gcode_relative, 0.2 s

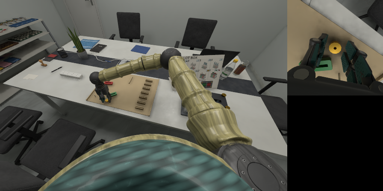R 705 146 32, -1 -1 -100, 26 97 -1, 44. Base. Head -15 51. Camera 125 -20 723, 61 -16 -78, -26 -97 0

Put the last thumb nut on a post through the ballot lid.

G91 G1 X-0.5 Y-0.6 Z-4.0
